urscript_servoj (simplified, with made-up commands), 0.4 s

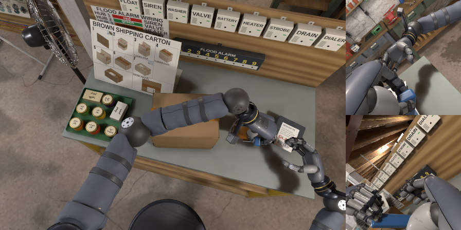R joints 8 31 11 87 121 -63 5, 531 -277 243, 1 100 5, 99 -2 13, 62, tips 15 8 124, 21 85 125, 4 85 125, -12 86 122, -27 88 109. L joints 74 2 -64 71 88 -69 -29, 527 -164 262, -4 -14 -99, 0 99 -14, 15, tips 18 -31 124, 16 -62 126, 3 -60 125, -12 -50 120, -28 -57 109. Torso joints 798. Base. Camera 242 36 992, 35 13 -93, 34 -94 -1
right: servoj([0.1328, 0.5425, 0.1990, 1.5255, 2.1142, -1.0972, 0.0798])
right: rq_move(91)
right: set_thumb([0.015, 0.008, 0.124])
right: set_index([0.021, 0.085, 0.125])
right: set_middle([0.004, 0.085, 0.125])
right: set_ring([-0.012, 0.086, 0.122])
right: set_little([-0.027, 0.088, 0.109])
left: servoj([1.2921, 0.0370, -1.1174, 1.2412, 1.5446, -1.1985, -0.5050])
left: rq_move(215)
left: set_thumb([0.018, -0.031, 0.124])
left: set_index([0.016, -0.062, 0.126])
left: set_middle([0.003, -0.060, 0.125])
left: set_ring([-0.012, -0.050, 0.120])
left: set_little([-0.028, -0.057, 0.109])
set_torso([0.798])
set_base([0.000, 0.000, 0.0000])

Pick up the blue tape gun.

right: servoj([0.1302, 0.5417, 0.2001, 1.5271, 2.1145, -1.0977, 0.0779])
left: servoj([1.3800, -0.0273, -1.1043, 0.9945, 1.7721, -1.3146, -0.3253])
left: rq_move(253)
left: set_thumb([0.015, -0.067, 0.107])
left: set_index([0.020, -0.040, 0.117])
left: set_middle([0.005, -0.051, 0.120])
left: set_ring([-0.012, -0.053, 0.121])
set_torso([0.799])
